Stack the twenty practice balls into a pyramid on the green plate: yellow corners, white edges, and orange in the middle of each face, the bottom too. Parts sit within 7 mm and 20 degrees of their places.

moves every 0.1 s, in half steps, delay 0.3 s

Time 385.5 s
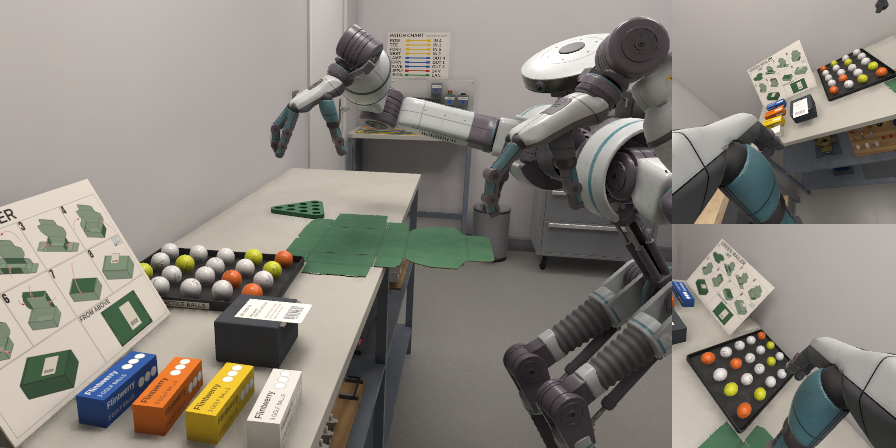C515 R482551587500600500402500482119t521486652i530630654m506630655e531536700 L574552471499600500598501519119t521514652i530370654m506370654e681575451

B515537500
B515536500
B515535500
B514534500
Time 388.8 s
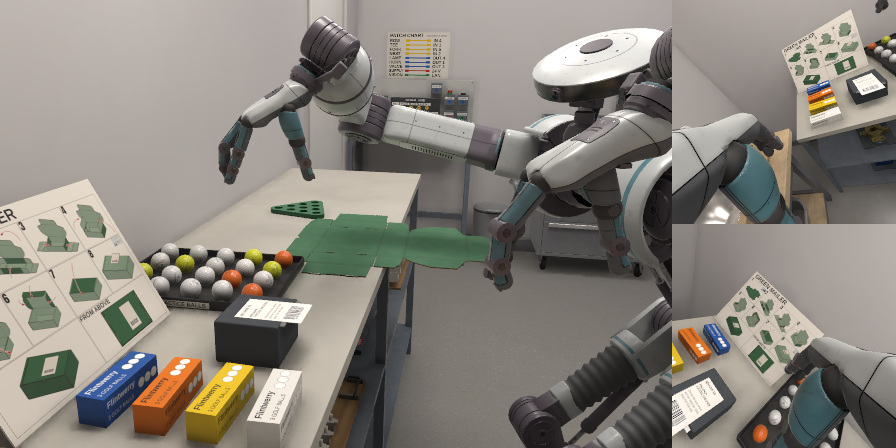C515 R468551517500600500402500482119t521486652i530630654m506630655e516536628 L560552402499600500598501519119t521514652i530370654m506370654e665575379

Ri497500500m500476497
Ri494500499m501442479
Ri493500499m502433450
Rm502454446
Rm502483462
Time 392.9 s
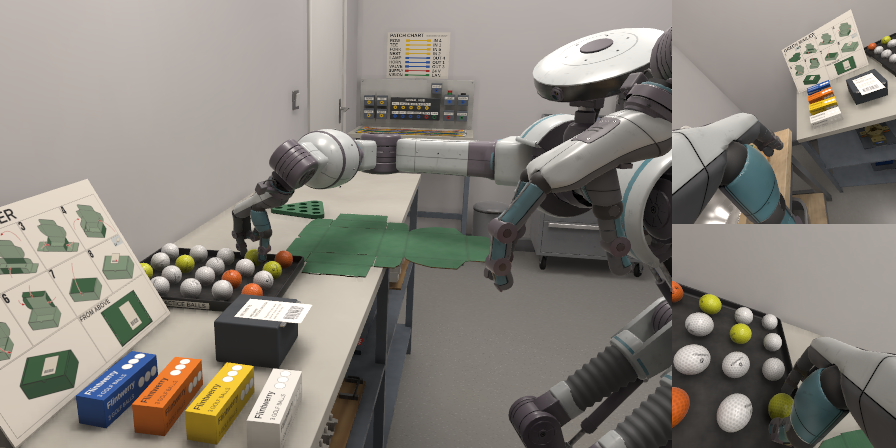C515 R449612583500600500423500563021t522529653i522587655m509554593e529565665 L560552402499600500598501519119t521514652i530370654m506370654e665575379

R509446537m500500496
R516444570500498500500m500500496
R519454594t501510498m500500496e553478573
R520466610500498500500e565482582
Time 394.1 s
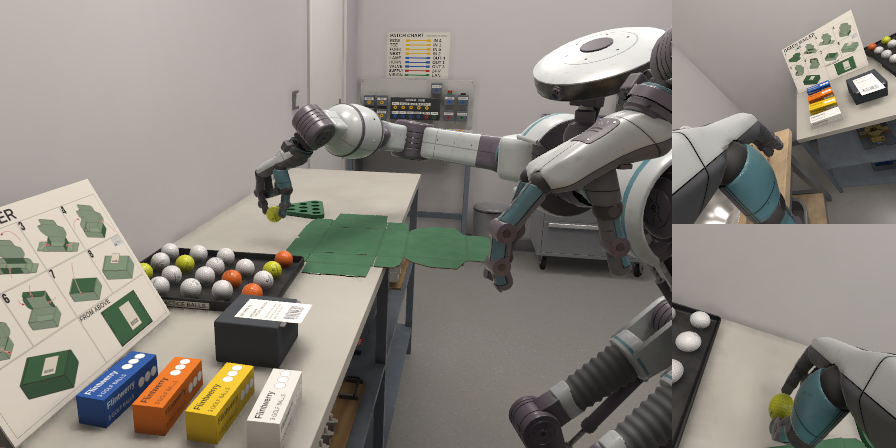C515 R458596627500600500420500560020t521530653i522586654m509555579e554560694 L560553402499600500598501519119t521514652i530370654m506370654e665575379

R523496617500498500500
R521500617500498500500
R521502617500496500500
R523502617
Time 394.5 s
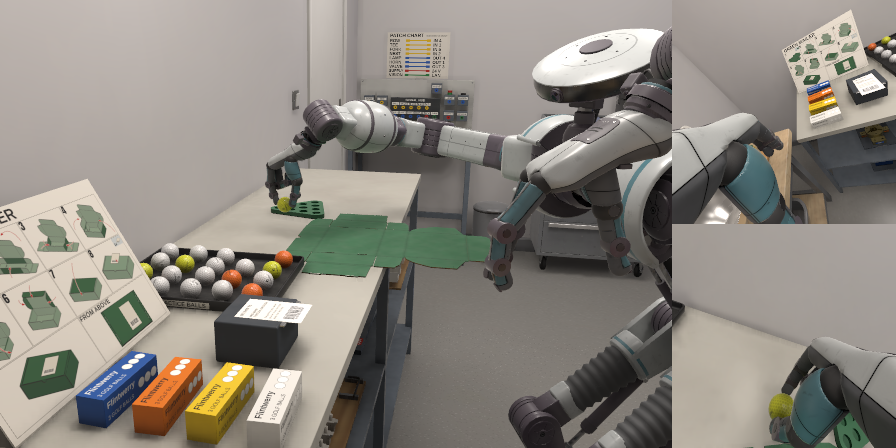C515 R463595651500600500419500558020t521530653i522586654m509555578e572559706 L560552402499600500598501519119t521514652i530370654m506370654e665575379

R523500617500498502500
R523504617500498502500
R523504617500496500500
R523504617
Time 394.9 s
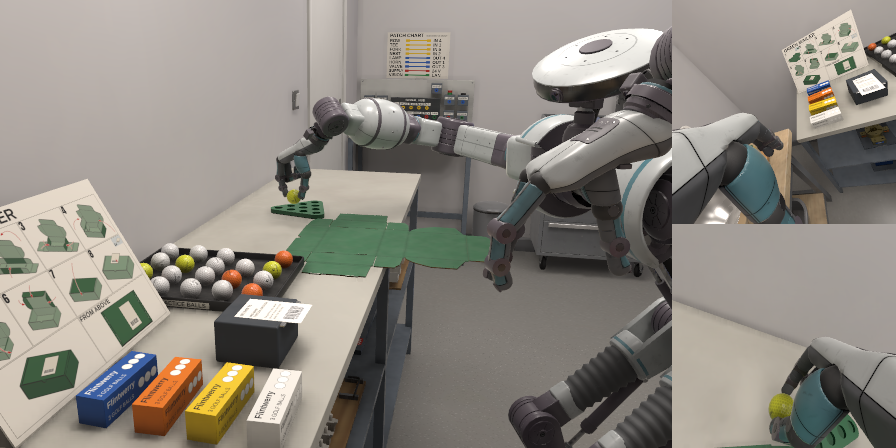C515 R468595674500600500418500557020t521530653i522586654m509555578e588560713 L559552402499600500598501519119t521514652i530370654m506370654e665575379

R523506617500498500500
R523506617500498502500
R523508617500496502500e551502509 Le502498500
R522508613e543506508
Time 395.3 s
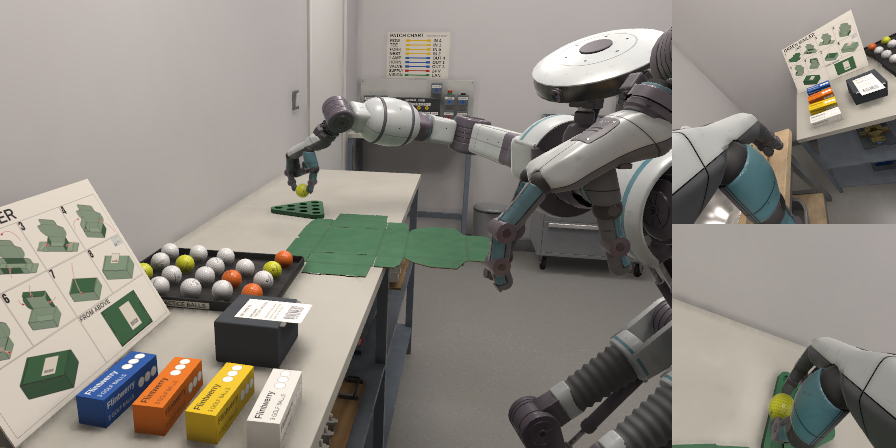C515 R472596697501600500416501555020t521530653i522586654m509555578e602559718 L559552402499600500598501519119t521514652i530370654m506370654e665575379

R520510606
R517510594502498500500
R515512574502496500500
R510508547
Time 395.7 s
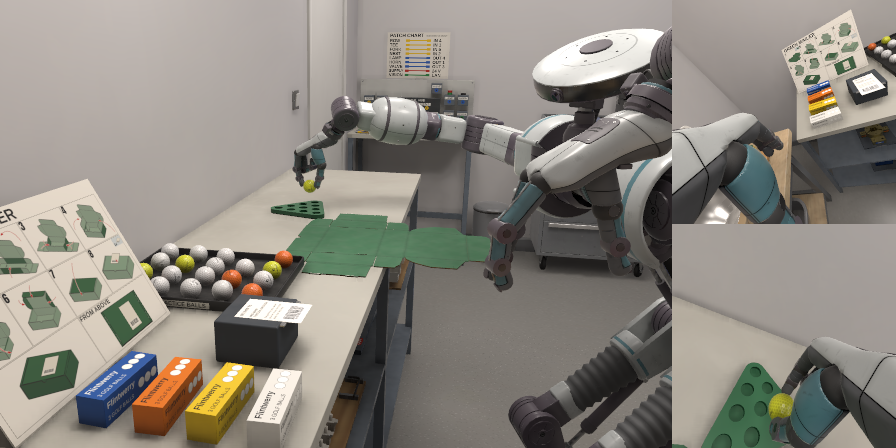C515 R477598721500600500415500553020t521530653i522586654m509555578e612559720 L560552402499600500598501519119t521514652i530370654m506370654e665575379

hold
R500500504
hold
hold
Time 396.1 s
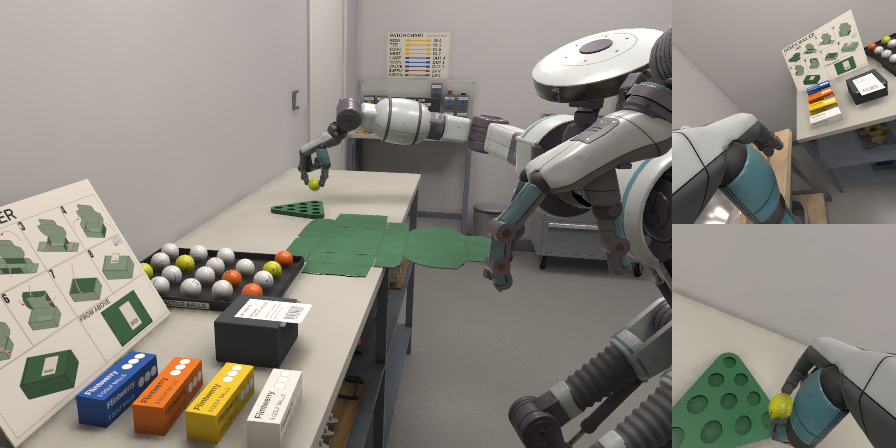C515 R480600734500600500414500551020t521530653i522586654m509555578e617559720 L559552402499600500598501519119t521514652i530370654m506370654e665575379

R502524500t502510498
R502546502t502508499i501493499
R502554504t500503500i500498500
R500540502t499500500i500501500
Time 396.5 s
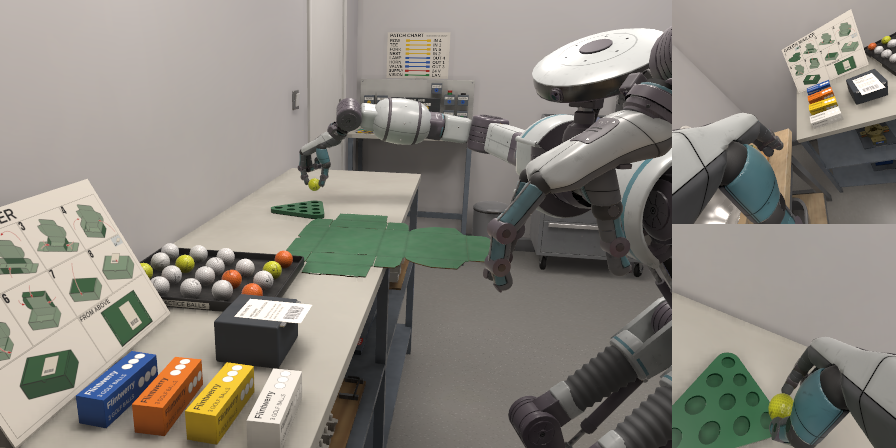C515 R480600734500600500414500551020t521530653i522586654m509555578e617559720 L559553402499600500598501519119t521514652i530370654m506370654e665575379

R500528500t499499500
R500516498t500499500
R500506498t500498500i500501500
R500504500t500496500i500503500
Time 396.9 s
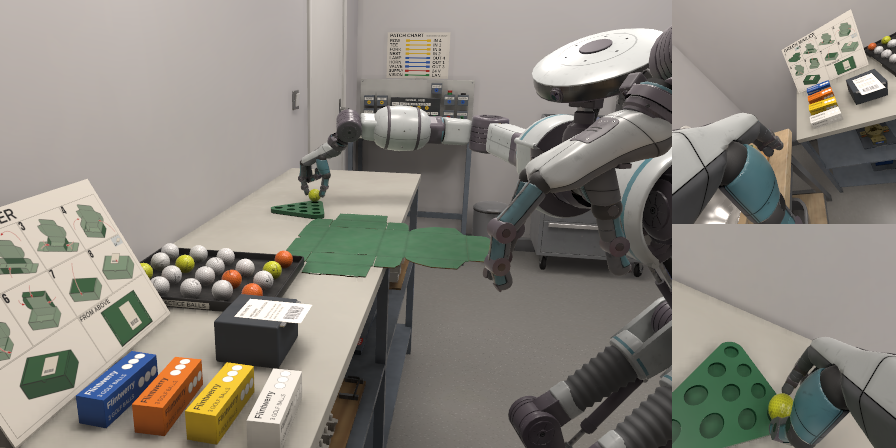C515 R480609735500600500414500551022t522529653i522588655m509555578e618558720 L559552402499600500598501519119t521514652i530370654m506370654e665575379

Rt500496500i499505500
R500498500m500500501
R500484498t500497500i500501500m500499507
R499470494m500498509
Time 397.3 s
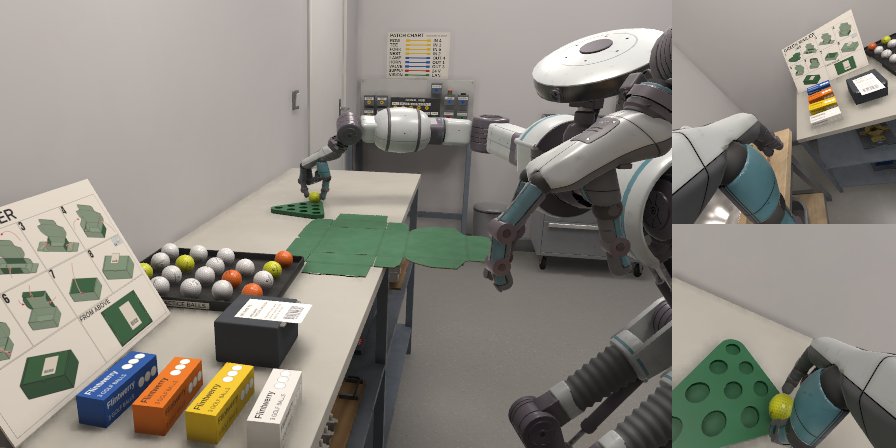C515 R480611734500600500414500552026t521527653i522590654m509555578e618558720 L559552402499600500598501519119t521514652i530370654m506370654e665575379

R487458471i500500501m500498509
R473454443498502500500i500501500m500500507
R460458414m500501505
R455470399500502498500
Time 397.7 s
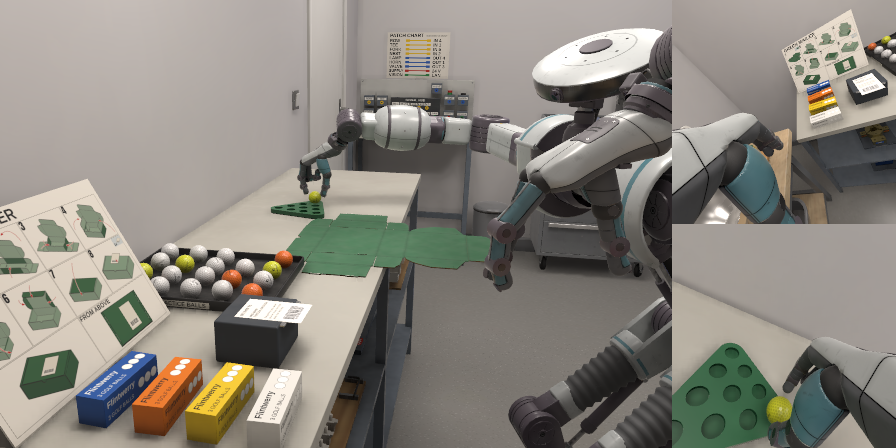C515 R480607734500600500414500552029t521524653i522592655m509554586e618558720 L559552402499600500598501519119t521514652i530370654m506370654e665575379

R452480389502502498500
R450484389500504500500
R452490389m500500501
R452492389500502500500
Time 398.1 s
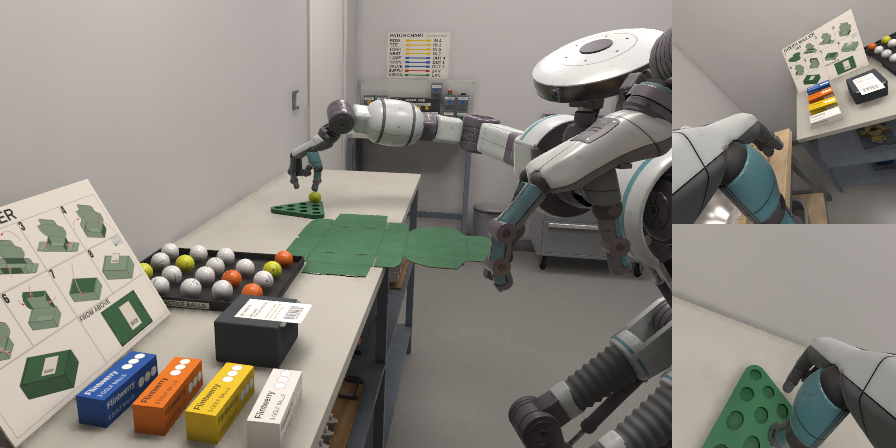C515 R472600716500600500415500553030t521523653i522593655m509554592e610558719 L559552402499600500598501519119t521514652i530370654m506370654e665574379

R452494387500502498500e418502476
R450494387e416500472
R450496389500502500500e417496468
R450500389500502500500
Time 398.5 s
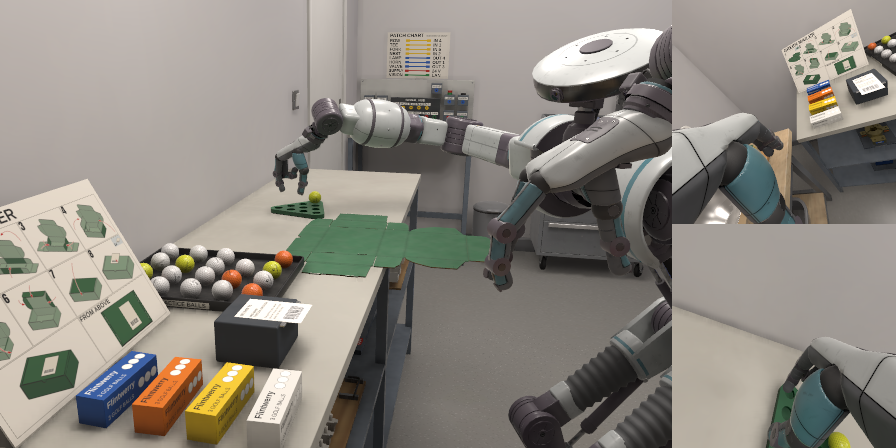C515 R462597694500600500416500554030t521523653i522593655m509554593e596560716 L560552402499600500598501519119t521514652i530370654m506370654e665574379

R450498389500504500500
R450500389
R452502389
R452502387500502500500e415498444
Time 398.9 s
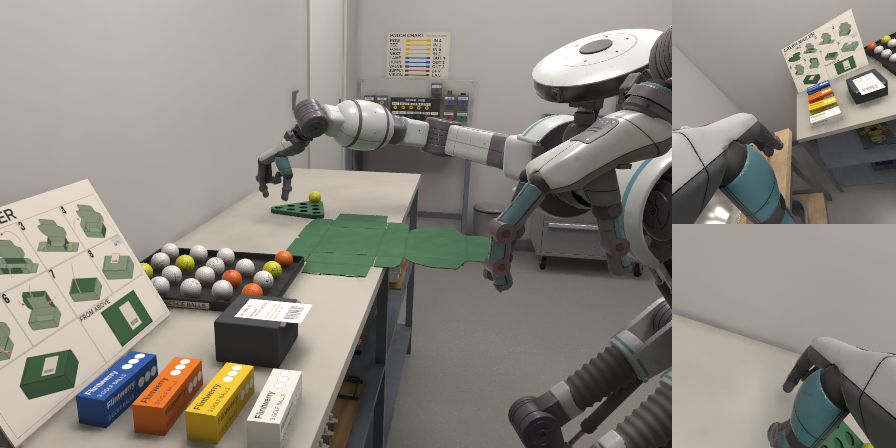C515 R452597671500600500417500556030t521523653i522593655m509554593e579559710 L559552402499600500598501519119t521514652i530370654m506370654e665574379

R452502389e413496438
R450502387500502500500e416496434
R450508389500502500500e418500430
R450506389500504502500e419500424
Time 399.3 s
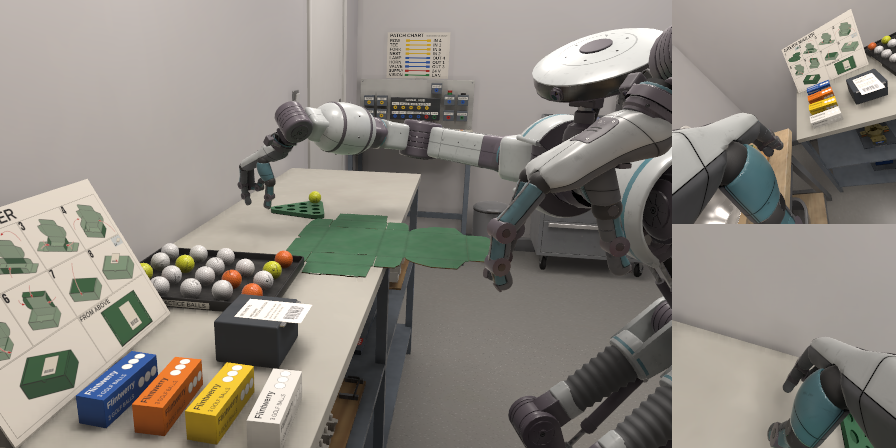C515 R442597649500600500418501558030t521523653i522593655m509554593e561560699 L559552402499600500598501519119t521514652i530370654m506370654e665574379

R452506389e425500423
R452506389502502502500e429500419
R452508389502502500500e432500413
R452512389500502500500e432502407
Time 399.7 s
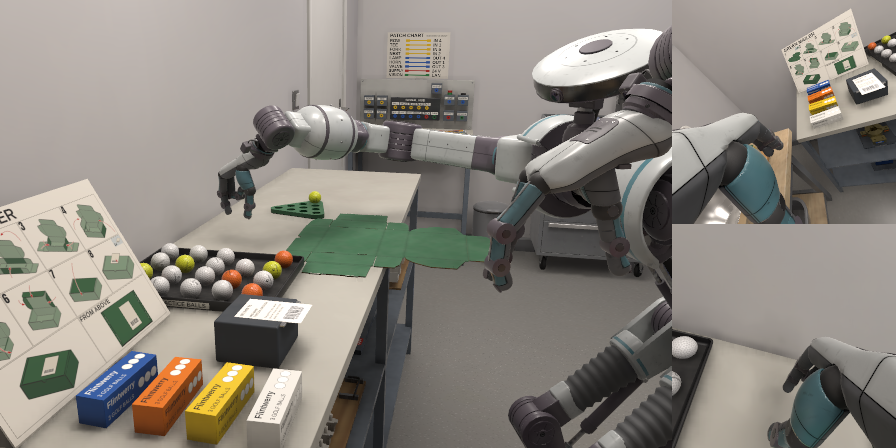C515 R432598627500600499420501559030t521523653i522593655m509554593e545560685 L559553402499600500598501519119t521514652i530370654m506370654e665574379

R454514393500502500500e442502410
R457516402500502502500e448502413
R465516422500502502500
R477518446500502502500
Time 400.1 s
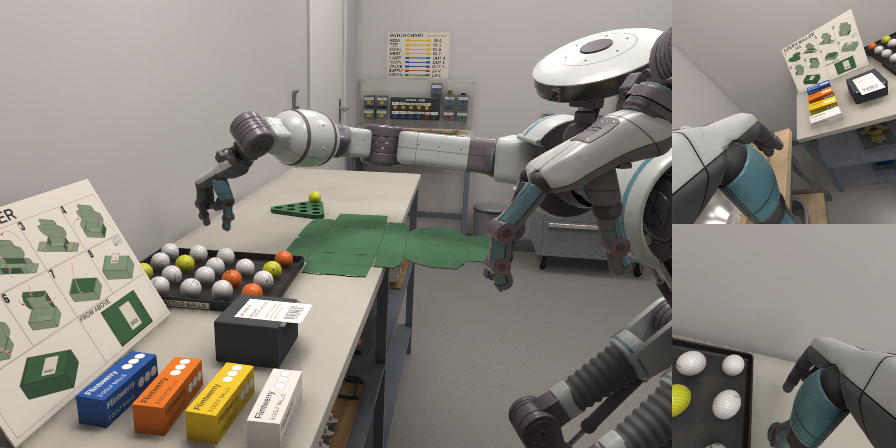C515 R422600604501600500420501560030t521523653i522593655m509554593e530560668 L559553402499600500598501519119t521514652i530370654m506370654e665574379

R489510473500502502500
R495504489
hold
hold
